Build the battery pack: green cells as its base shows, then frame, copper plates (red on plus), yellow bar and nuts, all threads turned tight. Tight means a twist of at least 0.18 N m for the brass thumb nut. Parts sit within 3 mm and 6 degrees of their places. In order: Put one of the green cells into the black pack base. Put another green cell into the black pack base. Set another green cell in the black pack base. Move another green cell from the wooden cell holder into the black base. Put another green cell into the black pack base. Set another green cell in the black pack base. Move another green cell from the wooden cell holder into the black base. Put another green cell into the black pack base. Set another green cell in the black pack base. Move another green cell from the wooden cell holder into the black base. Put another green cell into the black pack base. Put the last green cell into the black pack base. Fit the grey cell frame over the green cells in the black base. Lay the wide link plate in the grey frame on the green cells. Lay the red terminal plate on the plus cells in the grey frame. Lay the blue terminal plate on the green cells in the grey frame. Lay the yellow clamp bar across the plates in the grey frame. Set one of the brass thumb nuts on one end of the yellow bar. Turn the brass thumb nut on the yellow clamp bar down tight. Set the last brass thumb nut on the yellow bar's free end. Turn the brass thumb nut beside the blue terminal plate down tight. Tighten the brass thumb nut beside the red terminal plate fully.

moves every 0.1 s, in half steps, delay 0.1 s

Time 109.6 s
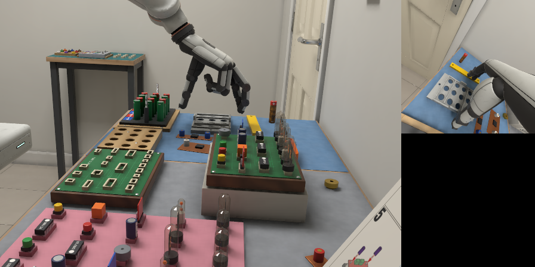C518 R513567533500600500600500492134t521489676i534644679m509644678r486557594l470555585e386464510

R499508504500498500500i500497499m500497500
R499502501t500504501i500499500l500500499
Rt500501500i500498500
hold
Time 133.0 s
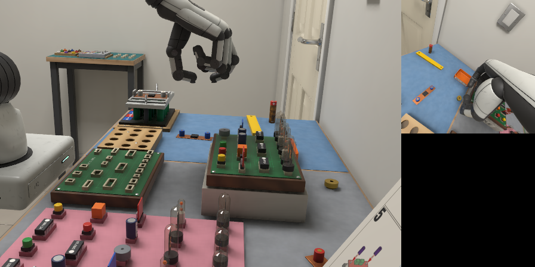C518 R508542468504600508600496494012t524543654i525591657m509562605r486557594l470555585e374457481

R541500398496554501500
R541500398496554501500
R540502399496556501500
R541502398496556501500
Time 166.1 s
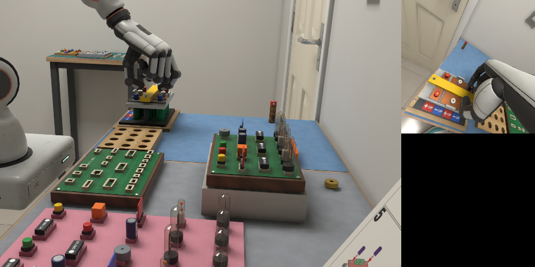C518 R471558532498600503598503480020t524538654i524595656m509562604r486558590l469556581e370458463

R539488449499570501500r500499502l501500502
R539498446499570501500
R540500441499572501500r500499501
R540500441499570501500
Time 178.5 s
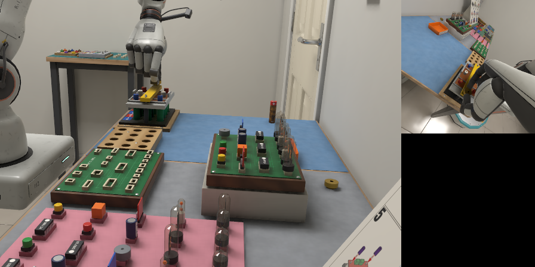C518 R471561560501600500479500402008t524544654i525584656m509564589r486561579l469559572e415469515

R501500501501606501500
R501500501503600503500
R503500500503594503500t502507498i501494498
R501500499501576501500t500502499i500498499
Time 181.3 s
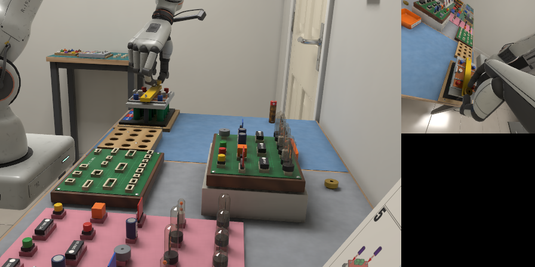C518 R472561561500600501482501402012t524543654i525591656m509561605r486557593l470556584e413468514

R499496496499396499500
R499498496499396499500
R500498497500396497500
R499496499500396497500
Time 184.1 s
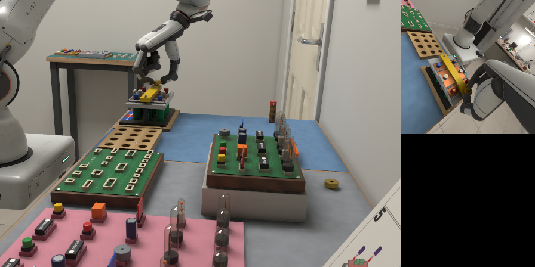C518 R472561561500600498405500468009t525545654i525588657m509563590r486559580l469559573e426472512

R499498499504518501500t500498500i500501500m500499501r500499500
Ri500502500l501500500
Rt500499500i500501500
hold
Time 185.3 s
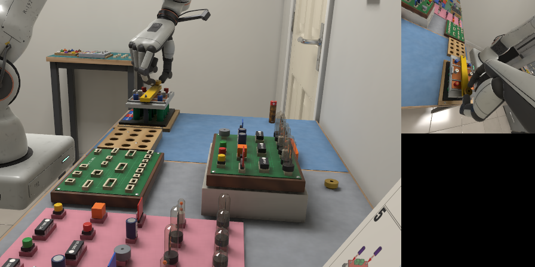C518 R472561561499600501455501411012t525542655i525591657m509561600r486557586l469557578e419471515

R497498497499396499500m500500504r500500506l500500502
R499496496499394499500l500500502
R500496497499396499500m500500501l500500502
R500498497500394497500l500500502
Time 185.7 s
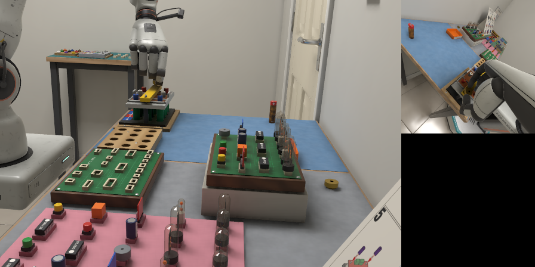C518 R472561560499600500532501405012t525542655i525591657m509561605r486557593l469557582e406463509

R500498497500394497500
R499496496500396497500l501499501
R499498499501398499500l501499501
R499498499501402499500
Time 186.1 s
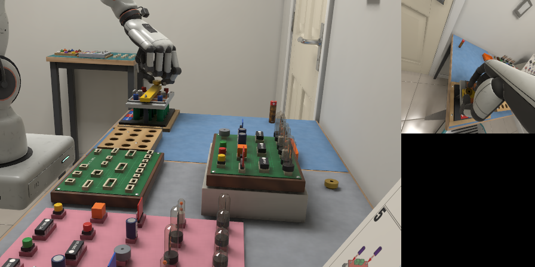C518 R472561560499600499590500456012t525542655i525591657m509561605r486557593l469556583e393457491

R500498497503416497500i500495500l501499501
R500496497504434499500
R500496497504470499500i500495500
R499498499503514497500t500502500i500498499
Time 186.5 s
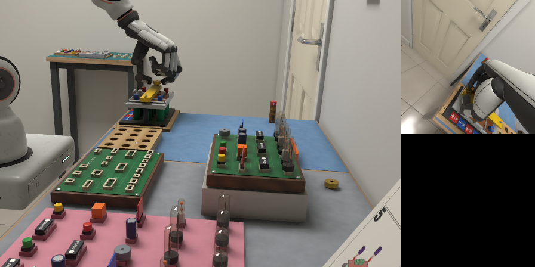C518 R473561560499600499599501511011t525542655i525588658m509561605r486557593l470555584e384456475

R497500500501552499500t500505498i501496497m500500498r500500498l500500498
R499500499500578500500t500508497i501493496m500500495r500500496l500500496
R497500497500596500500t501508497i502492496r500500496l501500496
R497498500500606500500t501508498i501492497m500500495r500500496l501501496
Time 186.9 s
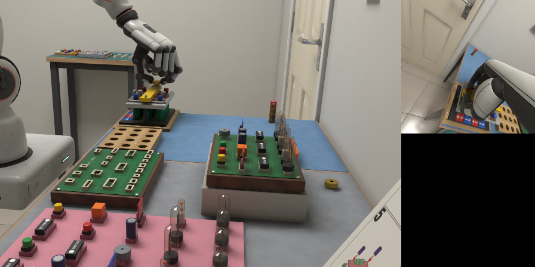C518 R472560560500600501591500459007t524546654i525586656m509562601r486557590l470555581e391456486

R497500500499610501500m500500496r500500496l501501496
R497500500497608503500t501508497i501492497m500500496r500500496
R499500499497610503500m500500496r499501496l500501497
R500500500499608501500m500500496r499501496l500501497
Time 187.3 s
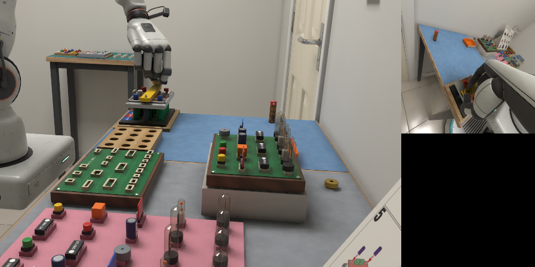C518 R472560560501600501542500409006t524546654i525586657m509562596r487557586l470556577e400460502

R500500500500608503500m500500496r500501496l500501497
R499500501500610503500m500501496r500501497l500501497
R500500500500610503500
R500502500501612501500m500502498r499502499l500501499
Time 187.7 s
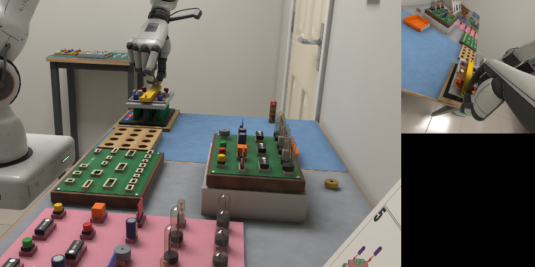C518 R472560561501600500454500411007t524546654i525586657m509563590r486558581l469558573e418470516

R500500500501608501500
R500500500501600501500
R501500499503588503500t501504498i501496498
R501498499504570501500t500500501i500499500m500499500r500499500
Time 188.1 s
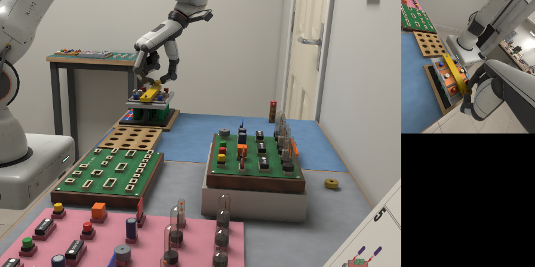C518 R472561561500600499406500466007t524546654i525586656m509564589r486559580l469559573e425472512

R500498500503544500500t500499500i500501500
R499498499503518500500t500498500i500501500
R499500499t500498500i500502500
Rt500498500
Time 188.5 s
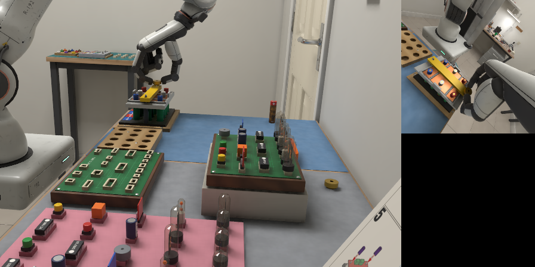C518 R472560561500600499401500485010t524544654i525588657m509563589r486558581l469559573e426471509

Ri499502500
R499498499500490500500
R497498497500470500500m500499507r500499503l500500503
R497500497500444500500m500498510r500499508l500499505
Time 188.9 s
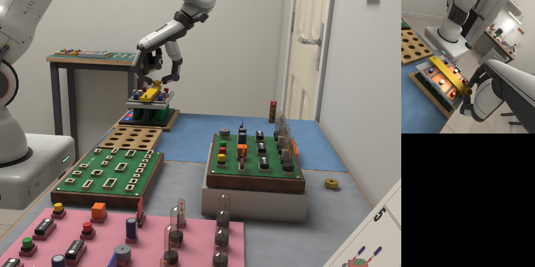C518 R472561561500600500403500475012t524543654i525590657m509562591r486558581l469559573e425471510

R497498497500420500500m500498510r500499508l501496506
R499498499499406499500m500500508r500500504l501498507
R497498497499396499500m500501506r500500503l500500504
R497498497496392499500m500500503r500500503l500501504
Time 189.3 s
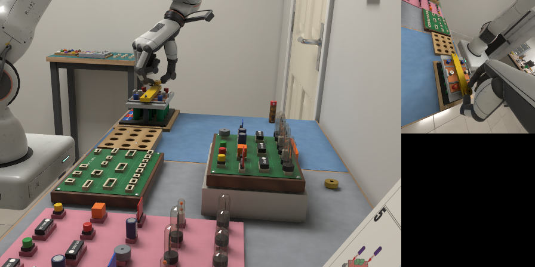C518 R472561561500600502440501420012t524543654i524590657m509561603r486557589l469556582e420471515

R497496497497394497500m500501502r500500503l501500502
R497498497497392497500r500500503
R499498496499390499500l501499501
R500496497499390499500t501500501
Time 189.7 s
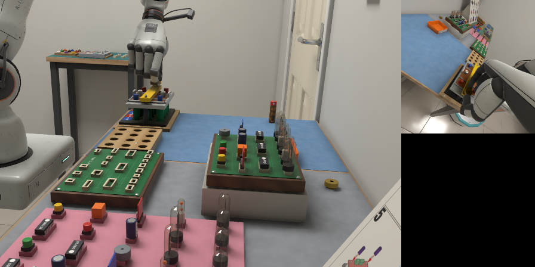C518 R472561560499600501517501401012t524542654i524591657m509562605r486557593l470556584e407464510

R500496497500392497500r500500501
R499496499500392497500
R500496497500392497500t500501500
R500496497501394499500
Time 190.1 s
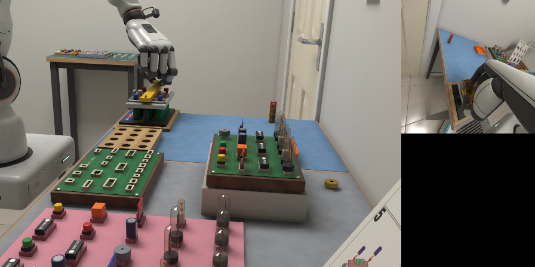C518 R472561560499600499577501437013t525542655i524591657m509562605r486557594l470556584e397458497

R499498499503398497500
R499498499503414497500t500505500i501494500
R499496499503434497500t500500499
Rt500499500i501494500
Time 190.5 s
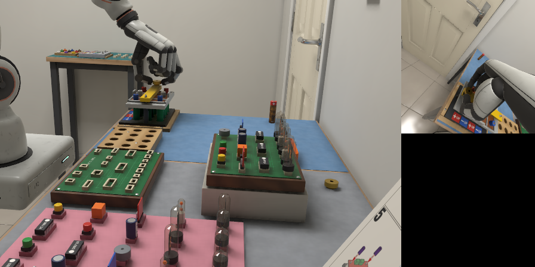C518 R473561560499600498600501507009t525545655i525588658m509562605r486557594l470556584e384456476

R500496497504512499500t500502499i500498498m500500499r500500499
R499498499503552500500t501506498i501495496m500500496r500500496l500500497
R497498500500580500500t501509496i502492495m500499495l501500496
R497498500500596500500m500500495r500500496l501501496
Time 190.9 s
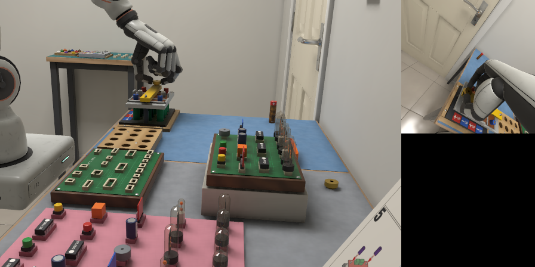C518 R473561560499600500599501484008t525545654i525587656m509562602r486557591l470556583e386456478

R497498500500604500500t501508497i501491496m500500495r500500496l501501496
R500498500500608500500m500500496r500500496
R499498501499608501500t501509497m500500496r500501496l500501497
R500498500497608503500m500500496r500501496l500501497
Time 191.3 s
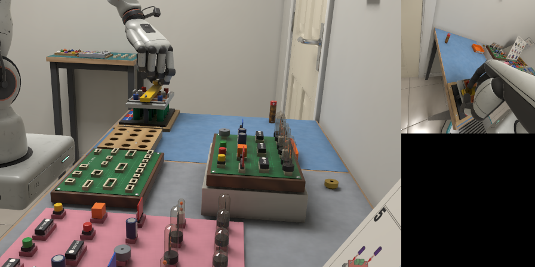C518 R472561560501600501559501420007t525546654i525586656m509562596r486557586l470557578e397458497

R500498500499610501500m500500496r500501496l500501497
R500498500499610501500m500500496r499501496l500501497
R500498500500608503500
R500500500501608501500m500502498r499502498l500501498
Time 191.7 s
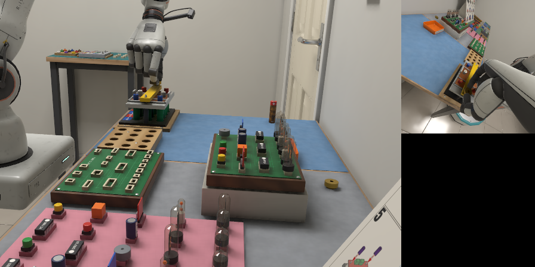C518 R472561561501600500472500404007t524546654i525586656m509562591r486558581l469558574e414469515

R500498500501608501500
R501498499503606503500
R501498499503604503500m500501499r500502499
R501498499501590501500t501504498i501496498r500501499
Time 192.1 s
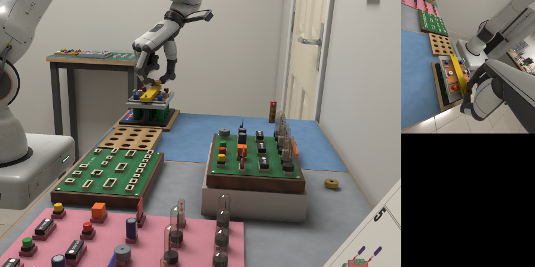C518 R472561561501600499412500453008t524546654i525586656m509564590r486560580l469559573e425472514

R501498499503566500500t501500500i500499500m500499500r500499500
R500496497503542500500t500499500i500501500m500499501
R500496497503520500500t500498500i500501500
Rt500498500i500502500
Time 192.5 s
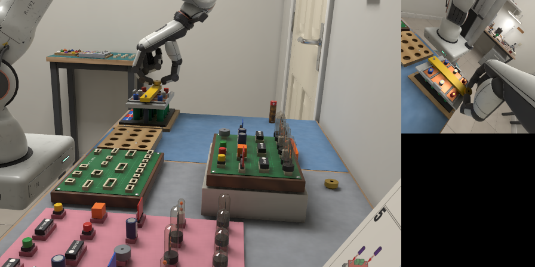C518 R472561561500600499401500485010t524544654i525588657m509563590r486559580l469559572e426471510

R499498499503500500500
hold
Ri500501499
R499498499500490500500
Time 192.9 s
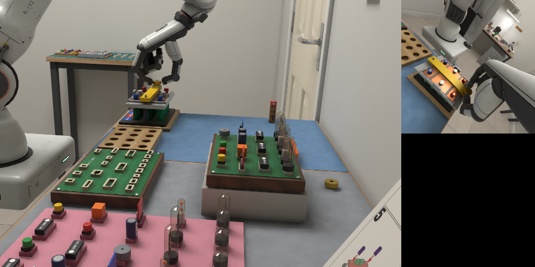C518 R472561561500600500401500485012t524543654i525589657m509563590r486559580l469559573e426471509

R497498497500470500500m500500502r500500502l500499502
R497500497500446500500m500499508r500499506
R497500497500424500500m500498510r500499505l501498507
R499498499499410499500m499499510r500499509l501499504
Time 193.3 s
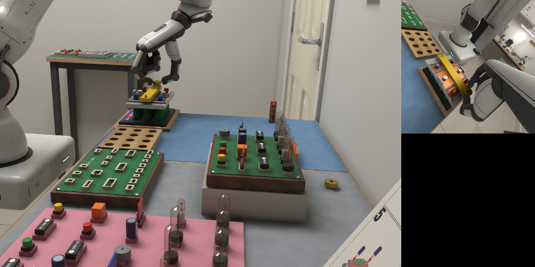C518 R472561561500600501410500457013t524542654i525590656m509562595r486558584l469558575e425472512

R496498499499400499500m499500507
R496498499496396499500m500500503r500500506l501498504
R497496497497396497500m500500503r500500503
R499496496497396497500r500500502l501498504
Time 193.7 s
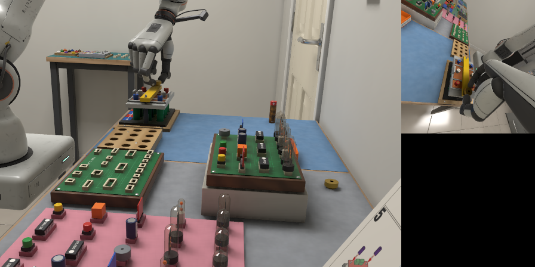C518 R472561561500600501463501407012t524542654i525590656m509561604r486557592l470556581e418470515

R499496496499396499500l500500502
R500498497499396499500l500501502
R500498497500396497500
R500496497500396497500
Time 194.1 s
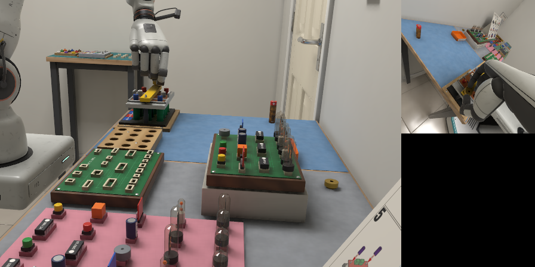C518 R472561560499600500549501413012t524542654i525590656m509561605r486557594l470555584e401460503

R500496497500396497500
R499496499500398497500
R499496499501402499500
R499496499503414497500t500505500i500496500
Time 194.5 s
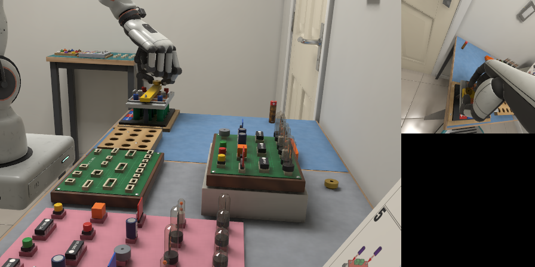C518 R472561560499600499595501470012t524542655i525590656m509561605r486557594l470556584e390456484

R500496497503434497500
Ri500496500
R500498500503512500500t500500499i500498499m500501500
R499500499503550500500t500504497i501495497m500500497r500500497l501500497
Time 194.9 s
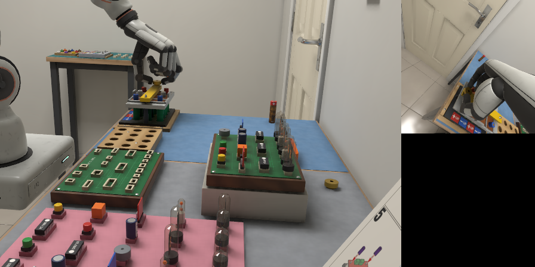C518 R473560560500600499600500497009t525545655i525589657m509561605r486557594l470556584e385456477

R499500499501576499500t501507497i502492496m500500495r500500496l501501496
R499498499500594500500t501507497r500500496
R499498501500602500500t501507498i501492497m500500495r500500496l501501496
R499500501499604501500t501508497m500500496r500500496
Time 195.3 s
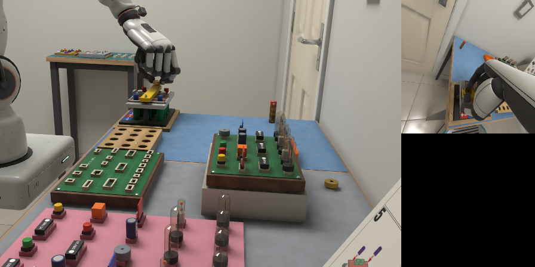C518 R472560560500600501581500441006t524546654i526586655m509561600r486557589l470557580e392456489

R500500500499602501500m500500496r500501496l500501497
R500502500499604501500i501492497m500500496r500501496l500501497
R500502500500604503500t502508497m500500496r500501496l500501497
R500502500500604503500m500500496r499501496l500501497
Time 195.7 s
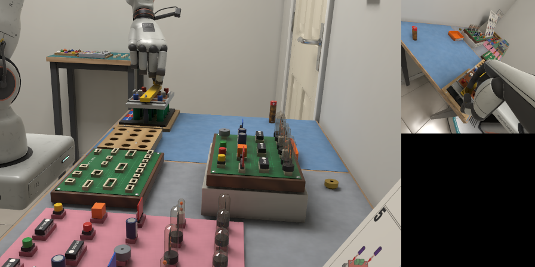C518 R472560560501600501507501400006t524546654i525586656m509562594r486558584l470558575e408465511

R500502500500606503500m500501496r499501497l500501497
R500502500500604503500
R501502499501606501500m500502498r500502498
R501502499501602501500
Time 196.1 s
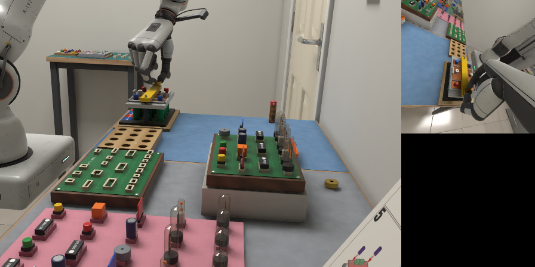C518 R472560561501600500441500419007t524546654i525586656m509563590r486559581l469559573e418470516

R501502499503596503500
R501502499503584503500t501504499i501496499
R501500499501566501500t500500501i500499500m500499500r500499500
R500500497503542500500t500499500i500501500
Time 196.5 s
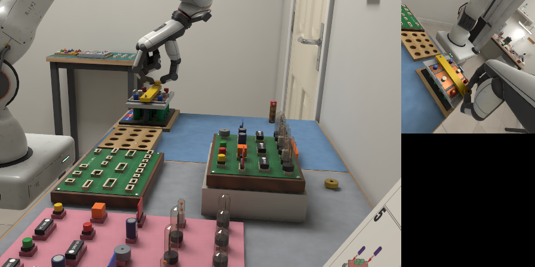C518 R472560561500600499404500473007t524546654i525586656m509564589r486560580l469559572e425472512

Rt500498500i499502500
R500500497503504500500t500498500
Ri500501500
Rt500499500i500501500
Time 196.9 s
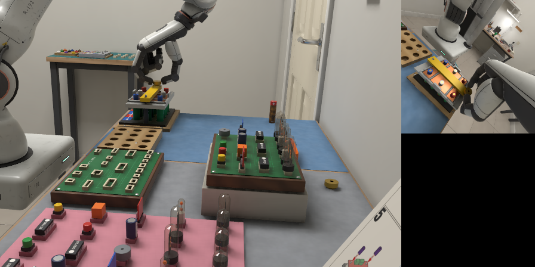C518 R472561561500600499401500486010t524544654i525589656m509563589r486559580l469559572e426471509

R499498499500488500500
R499498499500470500500
R497500497500446500500m500500502r500500502l500499501
R497498497500422500500m500499504r500499503l500499502
